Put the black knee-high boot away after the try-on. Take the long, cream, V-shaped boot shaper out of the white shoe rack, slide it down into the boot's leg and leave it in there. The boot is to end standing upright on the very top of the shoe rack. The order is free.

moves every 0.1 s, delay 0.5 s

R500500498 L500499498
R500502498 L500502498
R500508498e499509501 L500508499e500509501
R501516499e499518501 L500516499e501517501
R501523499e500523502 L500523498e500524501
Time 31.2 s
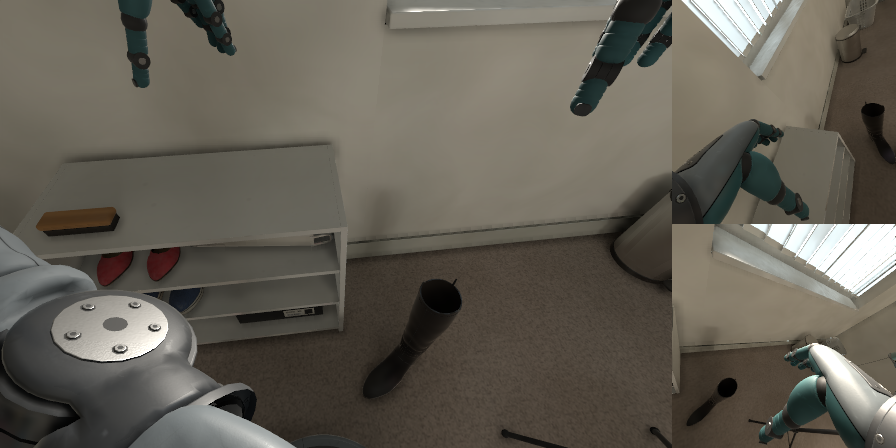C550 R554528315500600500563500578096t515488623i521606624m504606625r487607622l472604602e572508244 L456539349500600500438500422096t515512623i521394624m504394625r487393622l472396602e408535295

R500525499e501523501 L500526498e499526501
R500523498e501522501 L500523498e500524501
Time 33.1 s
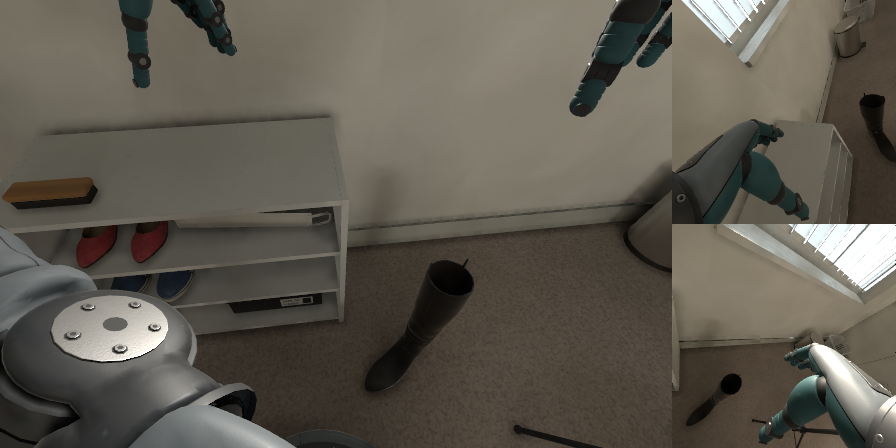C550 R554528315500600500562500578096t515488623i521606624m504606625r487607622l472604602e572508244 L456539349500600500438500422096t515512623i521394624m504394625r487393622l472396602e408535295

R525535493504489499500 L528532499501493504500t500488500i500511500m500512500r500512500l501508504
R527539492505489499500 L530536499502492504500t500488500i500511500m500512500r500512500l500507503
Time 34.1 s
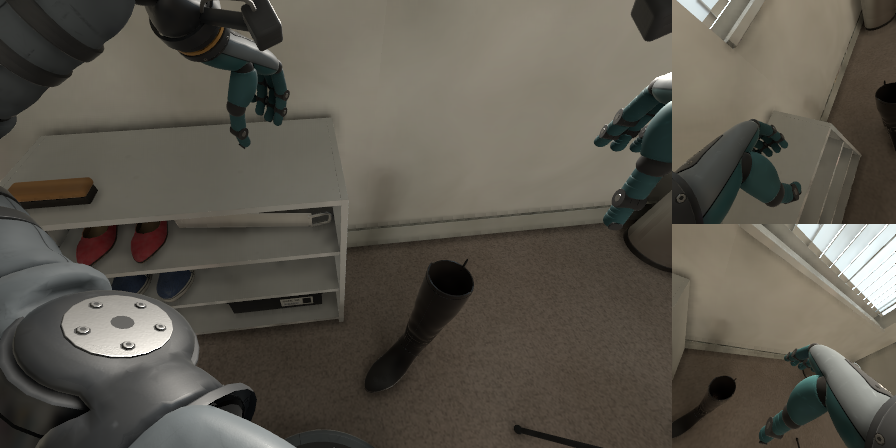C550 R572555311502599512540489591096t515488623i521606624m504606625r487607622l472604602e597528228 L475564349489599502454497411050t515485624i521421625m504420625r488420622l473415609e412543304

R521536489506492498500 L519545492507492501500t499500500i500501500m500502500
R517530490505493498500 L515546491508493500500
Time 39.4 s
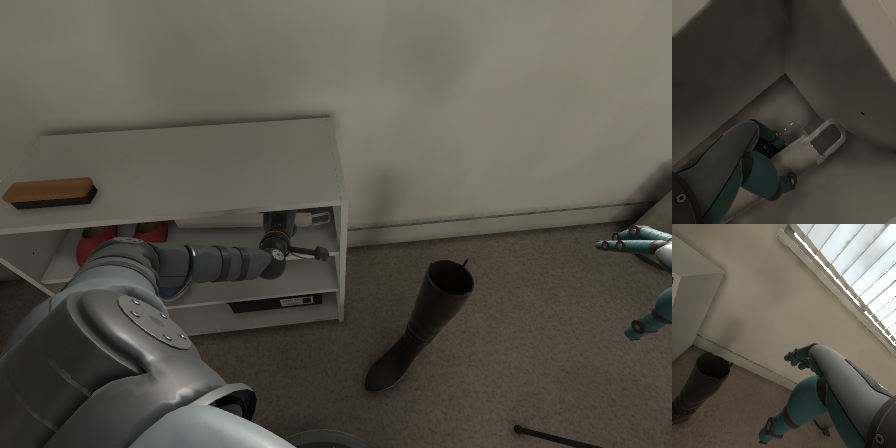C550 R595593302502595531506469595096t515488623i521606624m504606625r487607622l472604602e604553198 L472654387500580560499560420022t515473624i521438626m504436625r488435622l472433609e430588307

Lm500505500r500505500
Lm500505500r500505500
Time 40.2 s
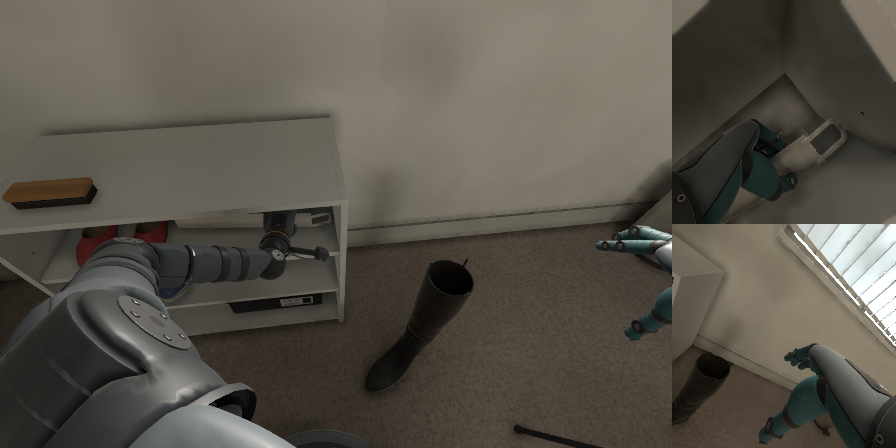C550 R595593302502595531506469595096t515488623i521606624m504606625r487607622l472604602e604554198 L472654387500580560499560420014t515474624i521442625m504448625r487447622l472434609e430588307

L500498499t503469483i499522489m500513494
L499494495t503468482
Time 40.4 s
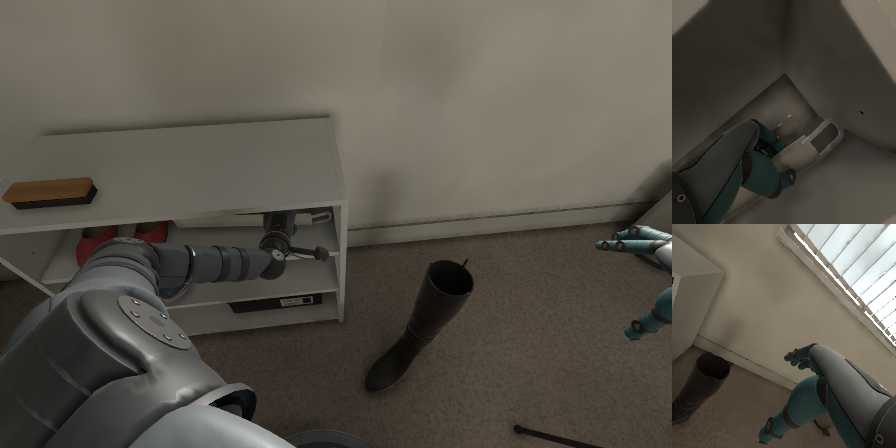C550 R595593302502595531506469595096t515488623i521606624m504606625r487607622l472604602e604554198 L472654387500580560499560420000t516463622i521448623m504449624r488448622l472436609e430588307

L498489489r500502499l500501500
L498488483
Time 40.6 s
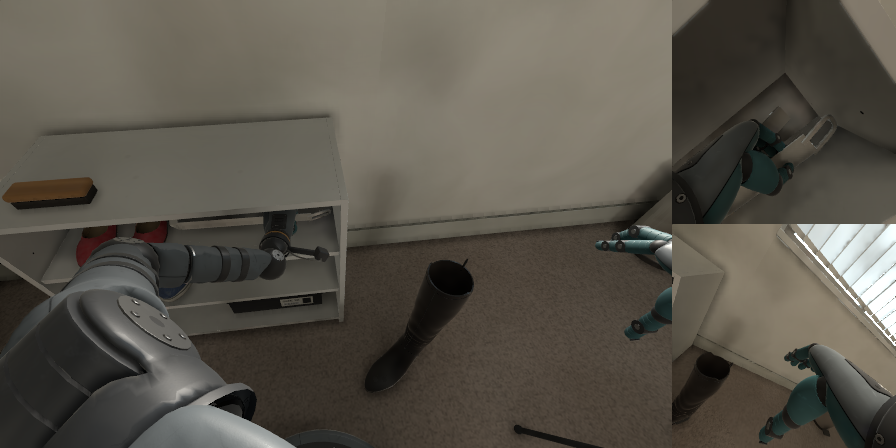C550 R595593302502595531506469595096t515488623i521606624m504606625r487607622l472604602e604553198 L472654387500580560499560420000t517460621i521448623m505449623r488450621l473438608e430588307

L500490478499500500500
L503493472
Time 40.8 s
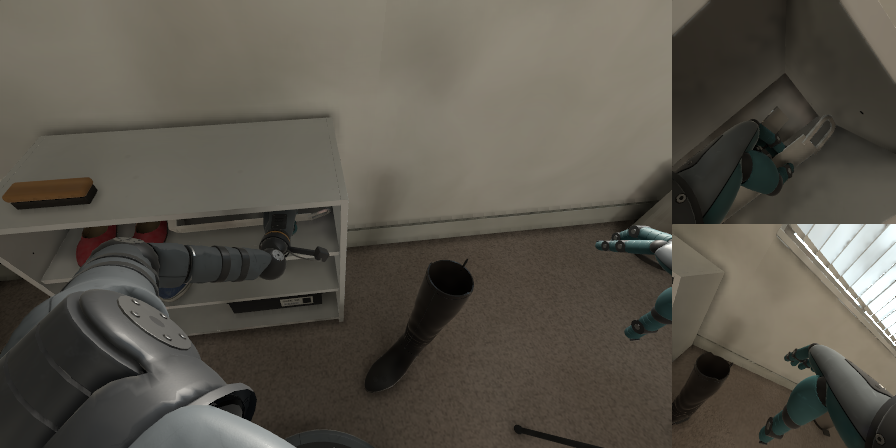C550 R595593302502595531506469595096t515488623i521606624m504606625r487607622l472604602e604553198 L472654387500580560499560420000t517461622i521449624m506451623r488451620l473438608e430588307

L504494467499500500500
L505495462498500500500
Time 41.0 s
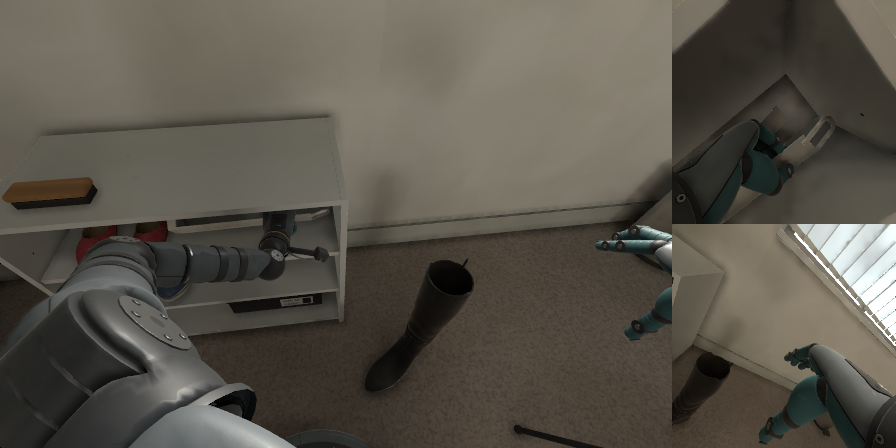C550 R595593302502595531506469595096t515488623i521606624m504606625r487607622l472604602e604553198 L471652385500580560499560420000t516461622i520450624m504451624r489452620l473438609e429587307

L505495460
L505495459498500501500
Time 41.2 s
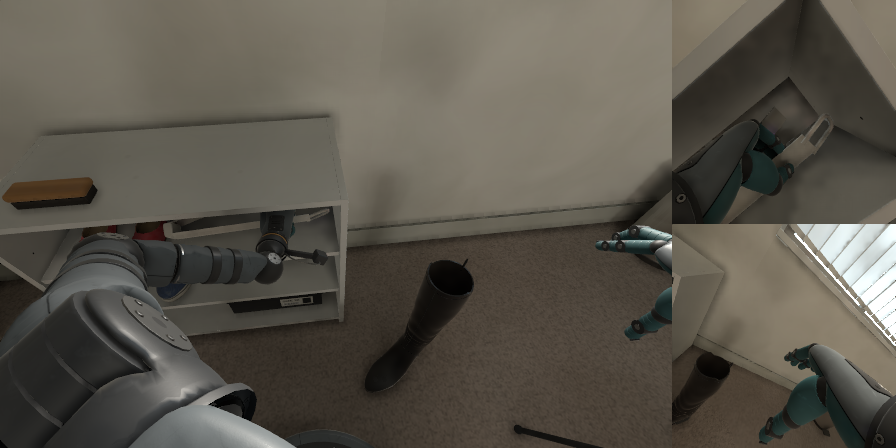C550 R595593302502595531506469595096t515488623i521606624m504606625r487607622l472604602e604553198 L471650381501580560499560420000t516461622i520450624m503452624r488452620l473439609e426585306

L505495460498500501500t502467482m502511492
L506495460498500500500
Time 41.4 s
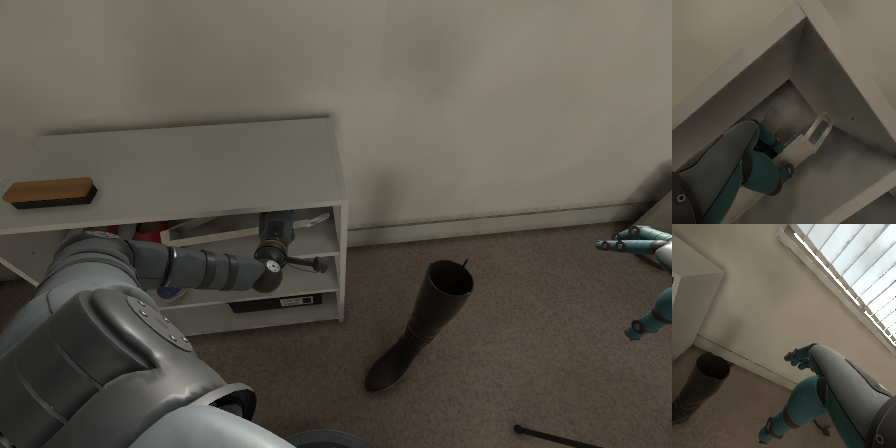C550 R595593302502595531506469595096t515488623i521606624m504606625r487607622l472604602e604553198 L472649374501581559499559419000t516461622i520450624m503452624r488452620l473439609e424583306

L506494459498500500500
L505494459498500501500e500506495
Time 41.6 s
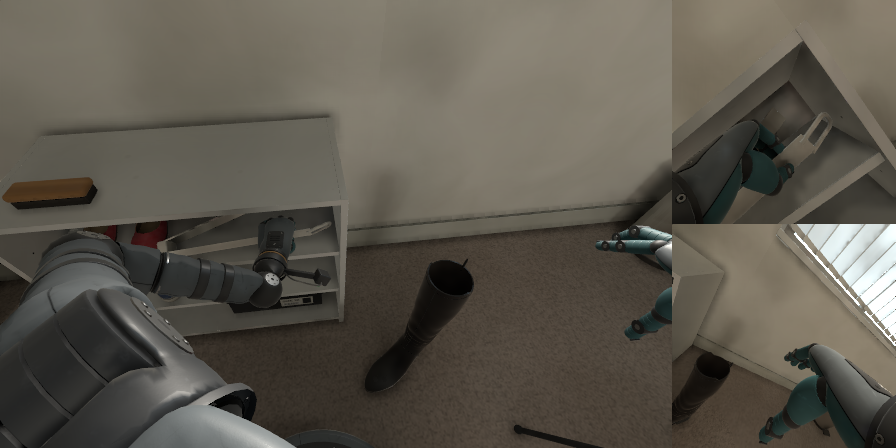C550 R595593302502595531506469595096t515488623i521606624m504606625r487607622l472604602e604553198 L473648366501582558500558418000t516461622i520450624m503452624r488452620l473439609e422582304

L505493461498500501500e501507495
L505485467
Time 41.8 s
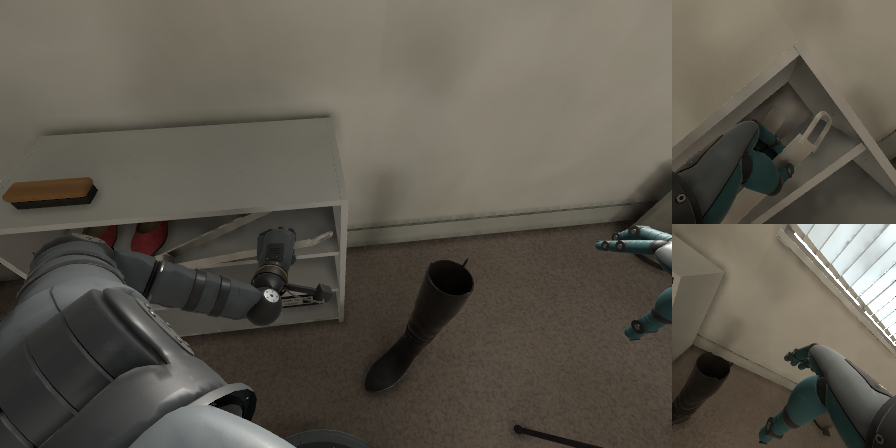C550 R595593302502595531506469595096t515488623i521606624m504606625r487607622l472604602e604554198 L474647357501582557499557418000t516461622i520449624m503452624r488453620l473439609e420581303

L504477473t500468483i499521489r500501500
L502475481
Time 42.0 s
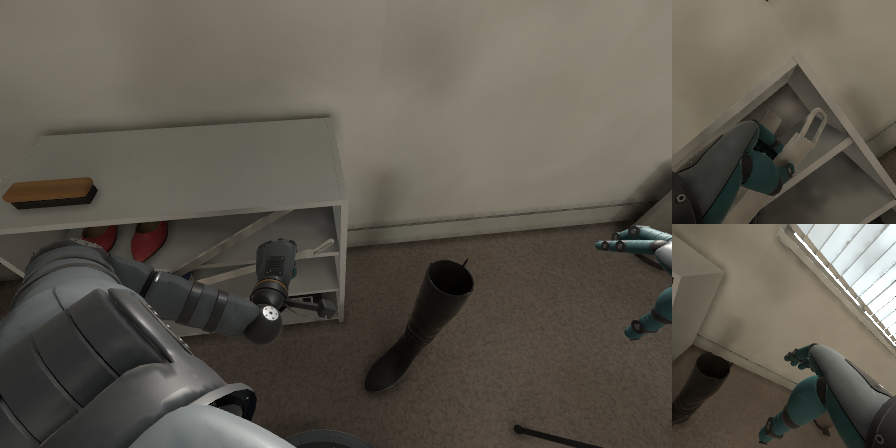C550 R595593302502595531506469595096t515488623i521606624m504606625r487607622l472604602e604554198 L476646348501583555500555417000t517461622i520449624m504453623r488453619l473439609e419582302

L501478486
L501486492
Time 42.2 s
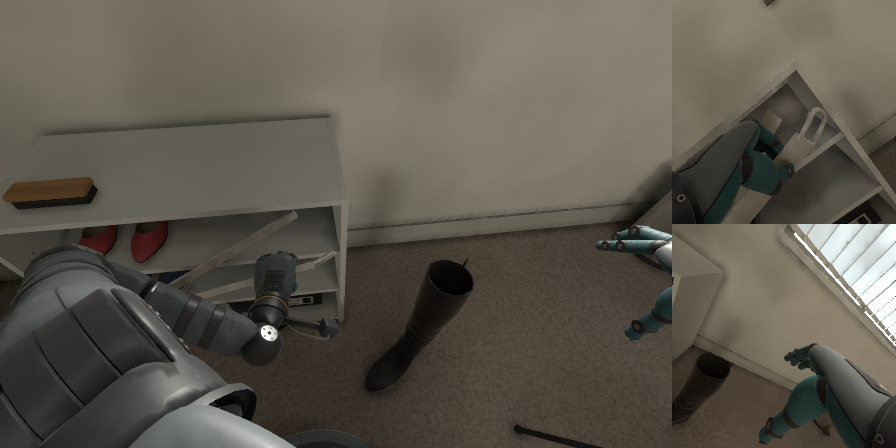C550 R595593302502595531506469595096t515488623i521606624m504606625r487607622l472604602e604553198 L477644339501584554500554416000t517461622i520449624m504453623r488453619l473439609e419583300

hold
hold
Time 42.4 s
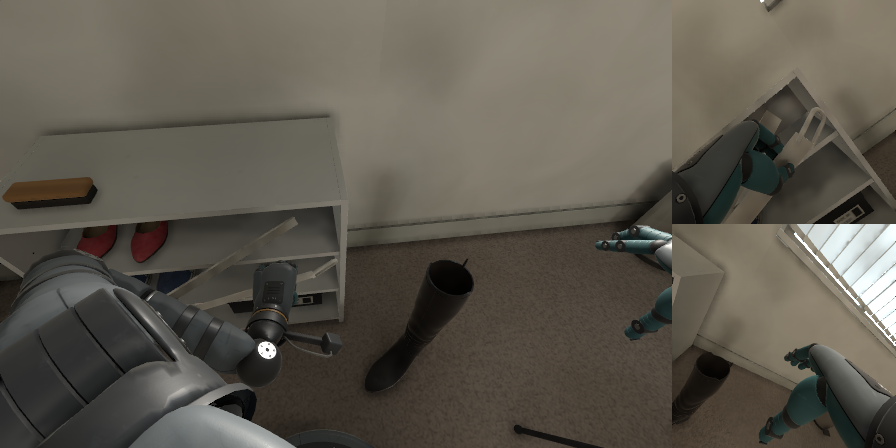C550 R595593302502595531506469595096t515488623i521606624m504606625r487607622l472604602e604554198 L478640332501585553500553415000t517461622i520449624m504453623r488453619l473439609e419584299

hold
hold
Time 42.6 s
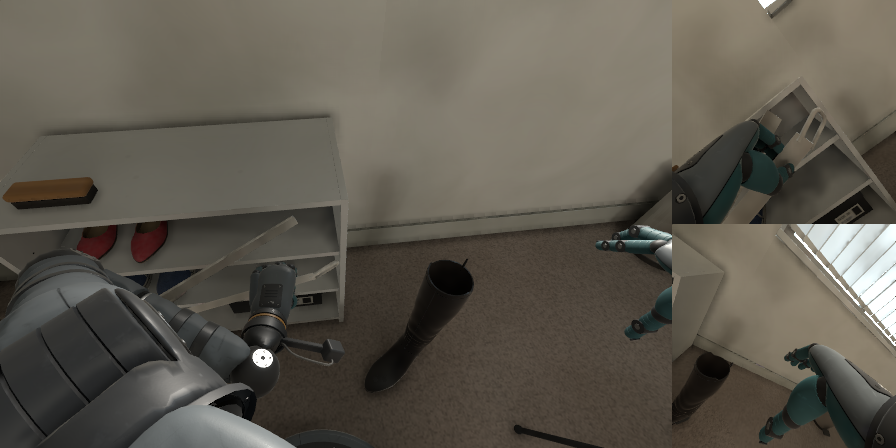C550 R595593302502595531506469595096t515488623i521606624m504606625r487607622l472604602e604554198 L478635328501585553500553415000t517462622i520449624m504453623r488454619l473439609e418583299

hold
L500500499t499468483r500501500
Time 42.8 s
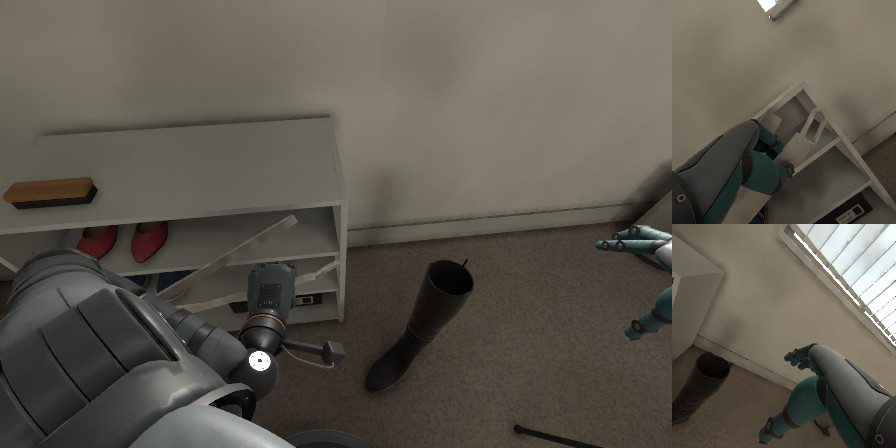C550 R595593302502595531506469595096t515488623i521606624m504606625r487607622l472604602e604554199 L478632327501585553500553415000t517462622i521449624m504453623r488454619l473439609e418583299

hold
hold
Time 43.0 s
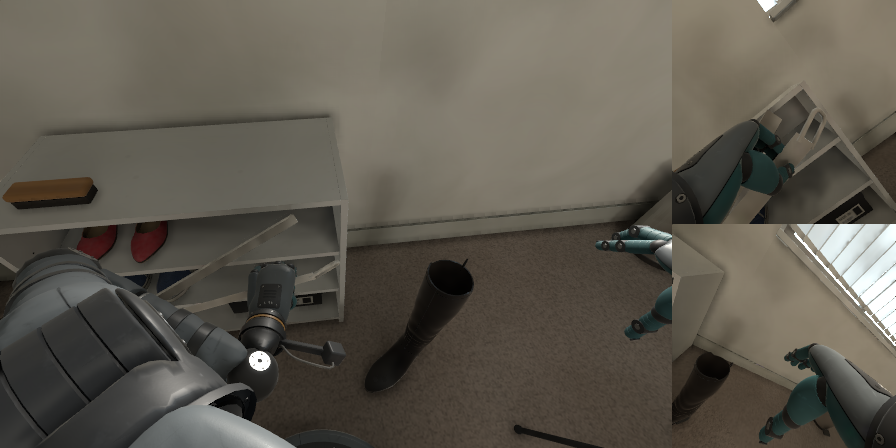C550 R595593302502595531506469595096t515488623i521606624m504606625r487607622l472604602e604554198 L478633327501585553499553415000t517462622i521449624m504453623r488454620l473439609e418583299

L512497497501502497500
L525495495503504492500t498468483m501511493r500502499
